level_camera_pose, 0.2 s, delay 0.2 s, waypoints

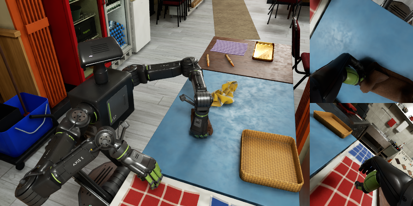R -37 726 567, 16 99 -5, 94 -17 -30, 34, tips 15 22 124, 21 71 125, 4 71 125, -12 72 121, -27 74 109. L 206 835 943, 38 76 52, 45 -64 62, 0, tips 15 -40 123, 21 -55 126, 4 -53 125, -13 -49 122, -28 -51 109. Base. Camera 1661, -1 58 82, 100 3 0
R491681392516599495594483470034t500500500i500500500m500500500r500500500l500500500 L551709486538576552545436562000t500500500i500500500m500500500r500500500l500500500 B500500500

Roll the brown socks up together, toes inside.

R491681392516599495594483470035t500499500 L551710485t500498500i500504499m500501500
